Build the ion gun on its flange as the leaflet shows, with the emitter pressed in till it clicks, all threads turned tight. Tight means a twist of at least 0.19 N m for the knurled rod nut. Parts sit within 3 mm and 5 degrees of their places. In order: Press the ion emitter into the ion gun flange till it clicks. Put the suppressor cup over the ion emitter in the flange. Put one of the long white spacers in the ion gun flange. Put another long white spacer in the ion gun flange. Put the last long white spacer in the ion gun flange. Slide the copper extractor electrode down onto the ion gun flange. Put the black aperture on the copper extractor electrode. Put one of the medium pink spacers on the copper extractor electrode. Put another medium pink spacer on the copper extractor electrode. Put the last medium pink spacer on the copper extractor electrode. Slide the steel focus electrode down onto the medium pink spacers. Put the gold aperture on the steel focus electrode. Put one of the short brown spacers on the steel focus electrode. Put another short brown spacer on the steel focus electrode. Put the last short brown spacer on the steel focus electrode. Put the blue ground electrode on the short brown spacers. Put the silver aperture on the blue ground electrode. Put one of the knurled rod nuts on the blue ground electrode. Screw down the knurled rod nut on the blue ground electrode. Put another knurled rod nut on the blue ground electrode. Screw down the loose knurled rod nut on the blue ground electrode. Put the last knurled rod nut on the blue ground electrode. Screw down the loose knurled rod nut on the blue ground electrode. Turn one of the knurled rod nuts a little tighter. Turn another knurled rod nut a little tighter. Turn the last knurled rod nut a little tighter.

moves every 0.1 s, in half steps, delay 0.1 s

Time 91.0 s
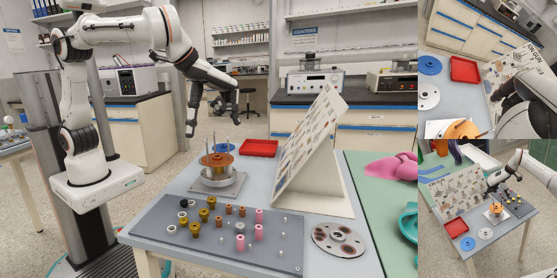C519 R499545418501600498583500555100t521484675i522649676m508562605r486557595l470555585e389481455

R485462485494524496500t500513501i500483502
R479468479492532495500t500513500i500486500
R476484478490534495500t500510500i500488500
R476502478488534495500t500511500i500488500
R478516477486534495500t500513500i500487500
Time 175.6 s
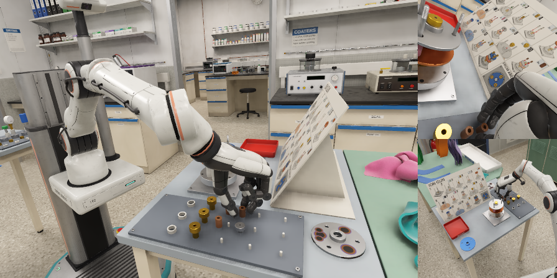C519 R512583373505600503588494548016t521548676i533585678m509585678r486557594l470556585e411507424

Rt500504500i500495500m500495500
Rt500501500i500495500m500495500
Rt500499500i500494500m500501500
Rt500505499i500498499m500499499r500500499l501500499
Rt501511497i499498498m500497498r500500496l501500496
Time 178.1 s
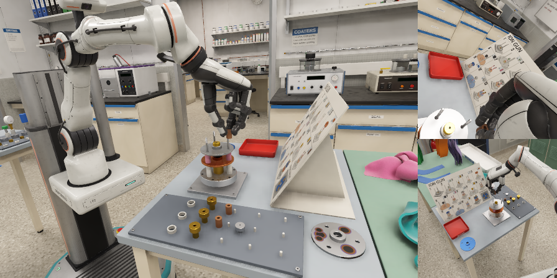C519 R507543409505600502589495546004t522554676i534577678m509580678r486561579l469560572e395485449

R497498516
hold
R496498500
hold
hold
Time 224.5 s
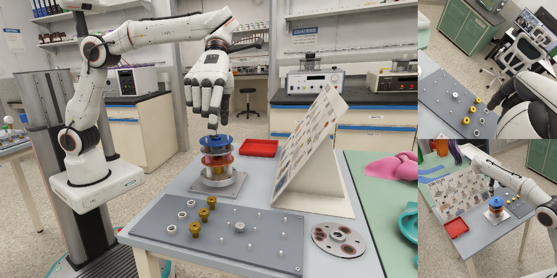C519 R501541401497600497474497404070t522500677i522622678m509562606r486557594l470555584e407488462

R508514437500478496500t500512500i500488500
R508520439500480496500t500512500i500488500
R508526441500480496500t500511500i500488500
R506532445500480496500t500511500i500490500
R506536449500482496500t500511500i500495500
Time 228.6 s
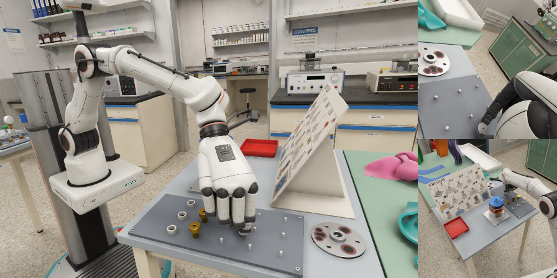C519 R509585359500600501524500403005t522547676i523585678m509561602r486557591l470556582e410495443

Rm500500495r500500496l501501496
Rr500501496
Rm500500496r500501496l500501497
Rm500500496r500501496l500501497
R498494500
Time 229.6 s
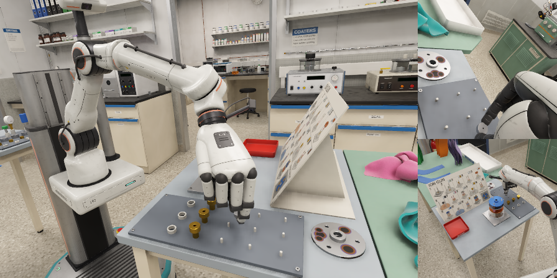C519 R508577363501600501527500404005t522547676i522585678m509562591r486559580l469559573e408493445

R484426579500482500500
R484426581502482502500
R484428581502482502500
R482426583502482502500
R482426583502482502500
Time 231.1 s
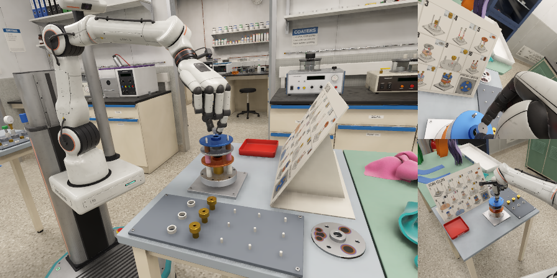C519 R499546416500600500563500422006t522547676i522585678m509564589r485561580l469559572e375477469

hold
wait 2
R496502498502500500500
R496506498t500510497r500501499
R496508498
R498508500
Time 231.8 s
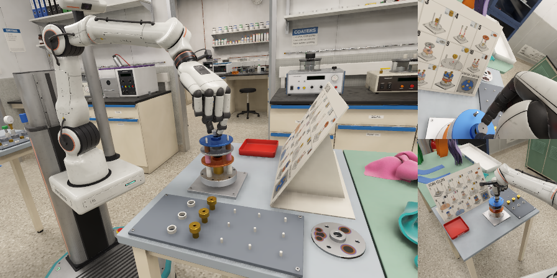C519 R498547416500600501563501422006t522547676i522585678m509564589r485561580l469559572e375477469

R498506500
R498504500
hold
hold
hold
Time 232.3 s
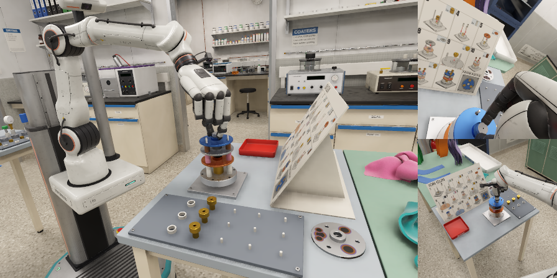C519 R498549416500600501563501422006t521547676i522585678m509564589r486561580l469559572e375477469

Rt500505499i501495499
R496500500t501500500i500499500
Rt500499500i500501500
Rt500498500i500501500
Rt500498500i500502500
R498500498t500498500i499503500
Rt500492500i499510500m500498504r500497504l501498504
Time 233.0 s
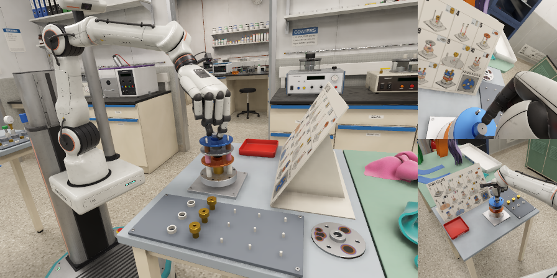C519 R498549416500600501563501422010t521544677i522587678m509564589r486561580l469559572e375477469

Rt500493500i499511499m500497506r500496505l500498504
R498498500i499506500m499499511r500498509l501498508
Ri500501500m499500508l501499506
R498488500m500500506r500500504
R498474500m500500503r500500503l500500502
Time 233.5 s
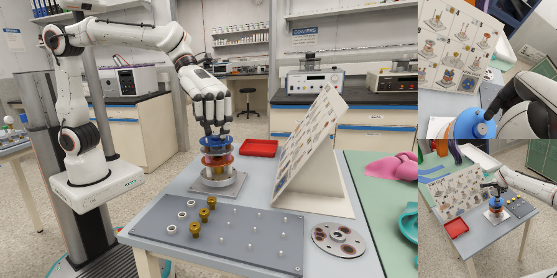C519 R498549416500600501563501422021t521537677i521598678m509561600r486558589l469556581e375477469

R497456492m500500503r500500503l500500503
R495444482m500500503r500500503
R492452467m500501503
R491472453500498500500r500499502l501499501
R490508443
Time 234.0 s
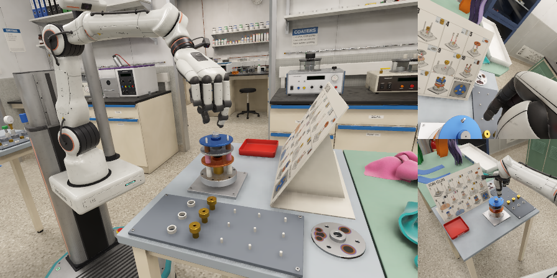C519 R497538411500600501563501423021t521537677i522597678m509561605r486558593l469556584e375477469

R490536437500498500500
R489560431500496500500
R489570427
R487580435498498498500
R488590449
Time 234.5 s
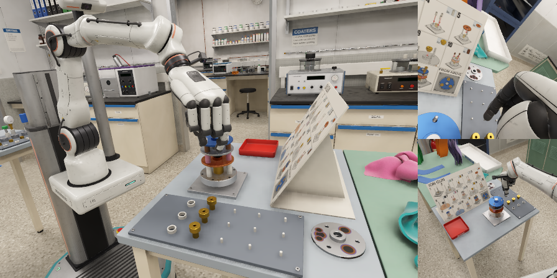C519 R495551392499600502566502425021t521537677i522597678m509562605r486557594l470555585e380478464

R491594459
R493590462498500498500
R494568470498498498500
R495544482
R495522492
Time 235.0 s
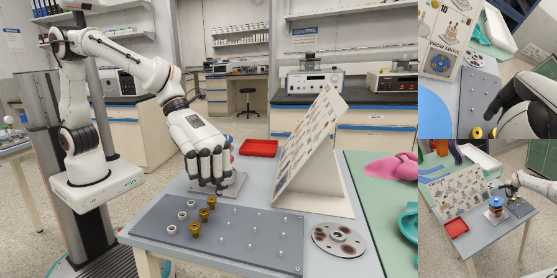C519 R494574382500600501567501426021t521537677i522597678m509562605r486557594l470555585e385480458

hold
hold
hold
R498498500
R498502500
R498514500
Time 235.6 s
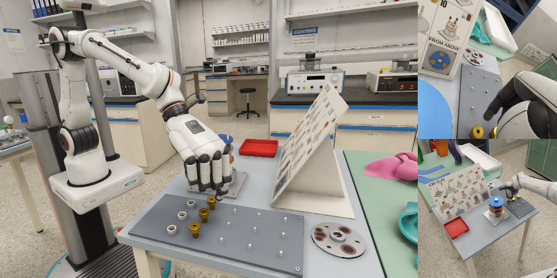C519 R494576381500600501567500426021t521537677i522597678m509562605r486557594l470555585e386480457

R498524500
R498528500
R498524502
R498512502
R498500500
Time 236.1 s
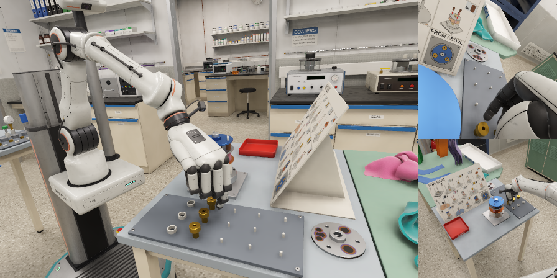C519 R494582381500600501567501426021t521537677i522597678m509562605r486557594l470555585e388481456

hold
hold
Rt501504500i500496500
Rt501505500i500495500
Rt500505500i500495500
Rt500504500i500494500
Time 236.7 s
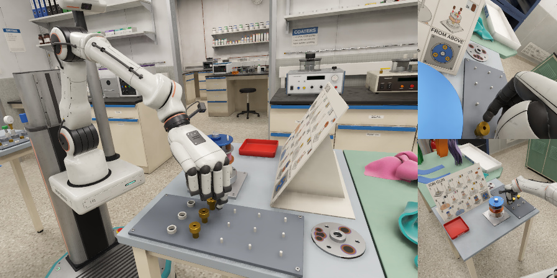C519 R494582381500600501567500426016t522541677i522593678m509562605r486557594l470555585e388481456

Rt500504500i500494500
Rt500504500i500494500
Rt500504500i501494500
Rt499500500i500498500
Rt500503499i501495498m500500499r500500499l500500499
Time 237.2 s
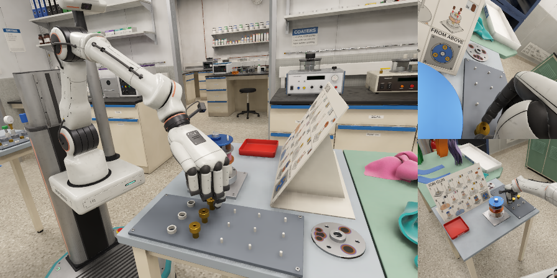C519 R494582381500600501567500426008t522545677i522587679m509562605r486557594l470555585e388481456

Rt501507498i501492497m500500496r500500496l501501497
Rt501510497i501490497m500499495l501501496
Rt501510497m500500495r500500496l501501496
Rm500500495r500500496l501501496
Ri502490497m500500496r500500496
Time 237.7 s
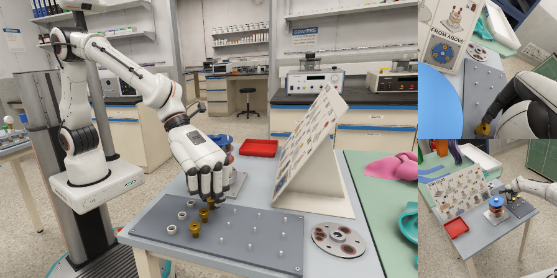C519 R494582381500600501567500426007t522546676i522586678m509562600r486557589l470556580e388481456

Rm500500496r500501496l500501497
R498494500m500500496r500501496l500501497
R498478500
R496458506i501490497m500500496r500501496l500501497
R497430520
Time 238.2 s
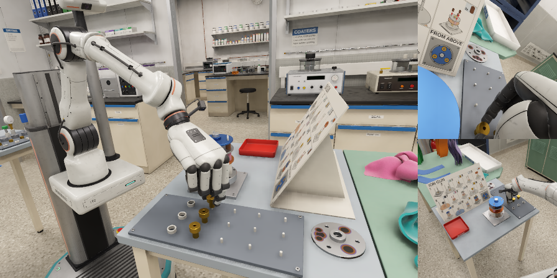C519 R494580381500600501567500425007t522546676i523586678m509562594r486558583l470558575e387481456

R496410534m500501496r499501497l500501498
R495398544
R496398550m500501498r499502499l500501499
R496402554
R496410562
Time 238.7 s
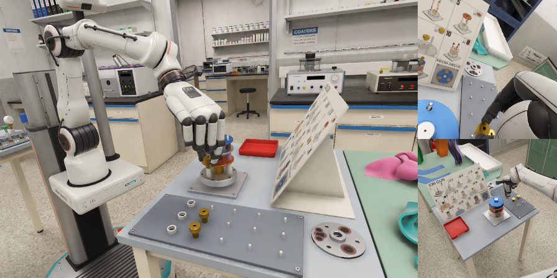C519 R493555392501600500567499425007t522546676i522585678m510564589r485559580l469560573e379478464

R495428573
R493452575
R494476561
R495492540
R497500518
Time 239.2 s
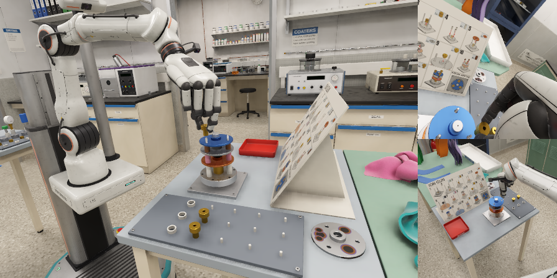C519 R492541409501600500567499425007t522546676i522585678m510564589r485560580l469560573e370476470

hold
hold
hold
hold
R498502500
R498506500
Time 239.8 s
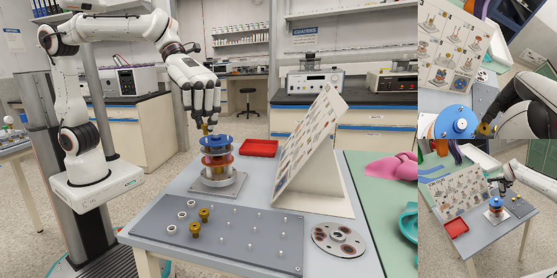C519 R492542411500600501567500426007t522546676i522585678m510564589r485560580l469560573e370476470

R500508500498500502500
R500508500
R498508500
R496508498
R496508500
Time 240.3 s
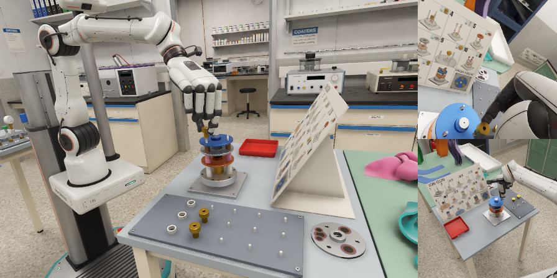C519 R492544411499600500567501426007t522546676i522585678m510564589r485560580l469560573e371476470

R498508500500500498500
R498506502
R496504502502500498500
hold
R498498500500500500500
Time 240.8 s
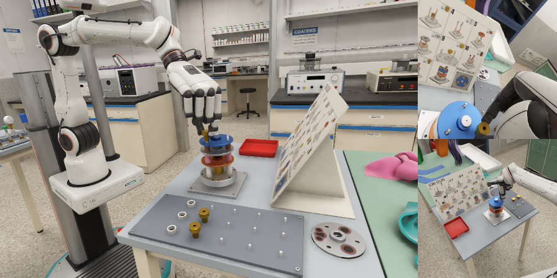C519 R492546411500600500567500426007t521546676i522586678m510564589r485560580l469560573e370476470

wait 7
R496498500
hold
hold
Ri501491498m500500501r500500501l500500501
Rt500499500i500501500m500500503r500499502l500499502
Rt500495500i501505500m500499504r500499503l501499503
Rt495496500i505503500m500500504r500499503
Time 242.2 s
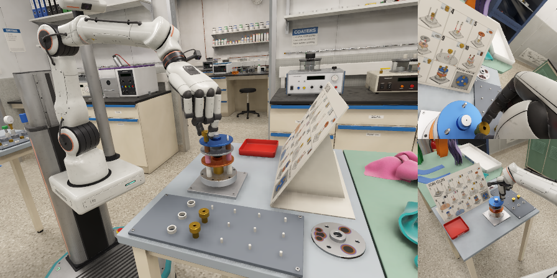C519 R492546411500600500567500426008t522546676i522587679m510564590r486560581l468560574e370476470

Rt488500500i511499500m500500503r500500503l501500502
R498498500t484506500i514494500m500500503r500500503l500500502
Rt486508500i512492500
Rt495509500i505492499m500500502r500500502l501499502
Rt503510499i498491498
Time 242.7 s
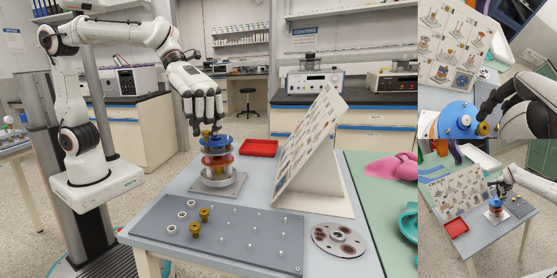C519 R492546411500600500567500426005t505548676i538584679m510563596r486559586l469559577e370476470

Rt509511499i495489497m500500501
Rt510506500i495492498m500500501r500500501
Rl500500501
Rt509505499i495493497m500500501
Rt510505498i494493497
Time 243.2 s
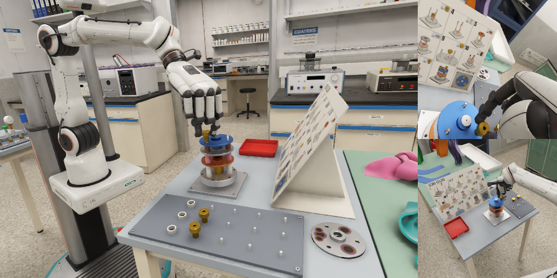C519 R492546411500600500567500426000t508553677i536580679m510563597r486559588l469558579e370476470

Rt511505498i493493497
Rt512506497i493492496r500499501
Rt512508497i494491496m500500501
Rt512509497i495490496
Rt510511497i496489497
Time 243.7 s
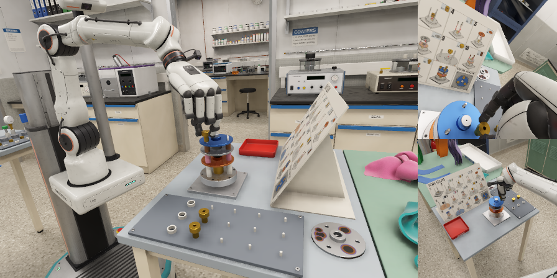C519 R492546411500600500567500426005t515548676i527585679m510563598r486558588l469558579e370476470

Rt505500500i497500500
Rt503497500i499502500
Rt501496499i500504499
Rt498497499i503502499
Rt491500500i508500500
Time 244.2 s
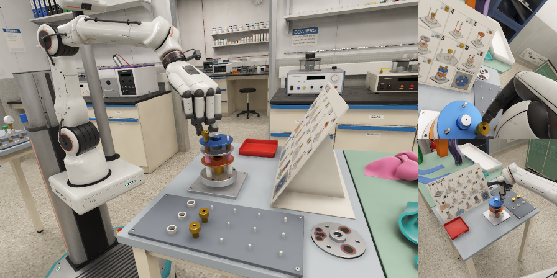C519 R492546411500600500567500426011t521544676i522589679m510563599r486558589l469558579e370476470

Rt485504500i513496500
Rt485508500i514492500
Rt491509500i508492500
Rt500509500i501491499
Rt507511499i495489498
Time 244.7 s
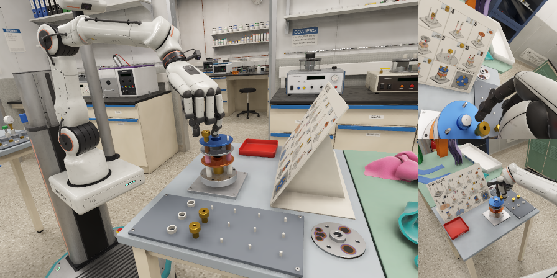C519 R492546411500600500567500426003t504549676i539583678m510563599r486558589l469558579e370476470

Rt509510499i494489497
Rt510506499i495492497
Ri495492497
Rt511505499i495492497
Rt511506498i494492496
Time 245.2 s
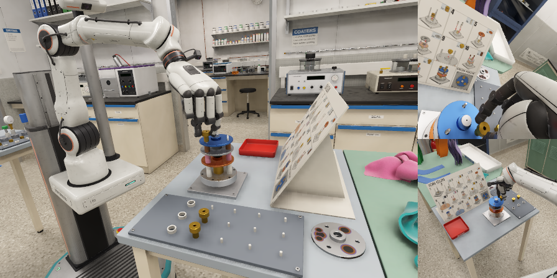C519 R492546411500600500567500426000t507552676i536582679m510563599r486558589l469558579e370476470

Rt512507497i494492496
Rt511508497i493491496
Rt511509497i494490496
Rt509510497i495489497
Rt508511497
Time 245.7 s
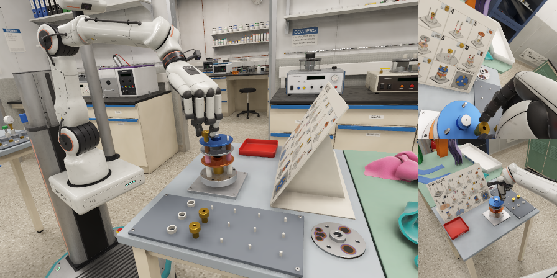C519 R492547411500600500567500426006t517548676i526586679m510563599r486558589l469558579e370476470

Rt502498500i498501500
Rt501495499i500504499
Rt499495499i501504499
Rt494497500i506502500
Rt487502500i511498500
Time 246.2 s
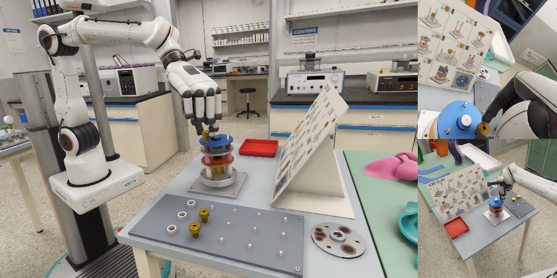C519 R492546411500600500567500426012t521543676i523589678m510563599r486558589l469558579e370476470

Rt484507500i514493500
Rt488509500i511491500
Rt497509500i504492499
Rt505510499i497490498
Rt509511499i494489497
